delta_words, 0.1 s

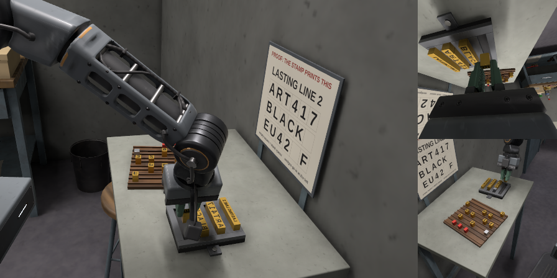R -11 428 554, -11 92 37, -96 0 -27, 15. Camera 1369, 4 45 89, 100 -8 0

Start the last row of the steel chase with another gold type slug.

R right 4 down 7 near 8 ccw 2 close 15
